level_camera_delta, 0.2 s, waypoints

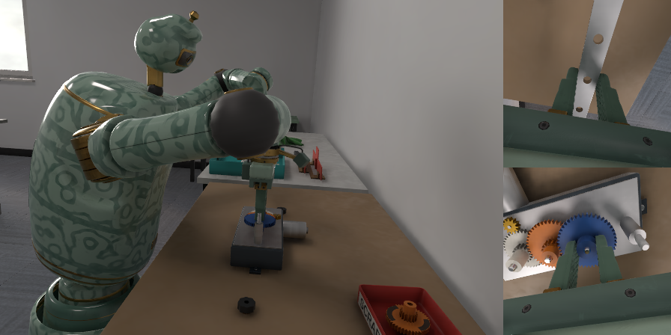R 35 287 762, 0 100 0, -12 0 -99, 22. L 17 213 1104, 0 100 0, -100 0 8, 24. Base. Camera 383, 1 23 97, 100 -5 0

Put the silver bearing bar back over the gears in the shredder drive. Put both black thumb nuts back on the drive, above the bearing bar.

R500504500500500500478 L500500500500500500477
